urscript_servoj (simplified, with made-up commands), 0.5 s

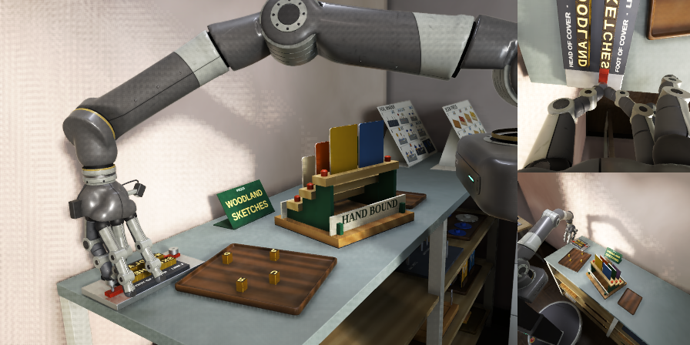R joints 3 71 22 50 -43 73 -165, 799 73 949, 1 0 -100, -94 34 -1, 0, tips 0 -12 176, 30 105 172, 0 10 178, -30 94 177. Torso joints 901. Base. Camera 293 763 1297, 27 -94 -21, -96 -26 -5
servoj([0.0586, 1.2444, 0.3761, 0.8667, -0.7582, 1.2655, -2.8774])
rq_move(255)
set_thumb([0.000, -0.012, 0.176])
set_index([0.030, 0.105, 0.172])
set_middle([0.000, 0.010, 0.178])
set_ring([-0.030, 0.094, 0.177])
set_torso([0.901])
set_base([0.000, 0.000, 0.0000])

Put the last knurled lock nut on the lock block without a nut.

servoj([0.0564, 1.2613, 0.3745, 0.8584, -0.7575, 1.2545, -2.8732])
set_thumb([0.000, -0.002, 0.172])
set_index([0.030, 0.108, 0.170])
set_middle([0.000, -0.006, 0.171])
set_base([0.000, 0.000, -0.0001])
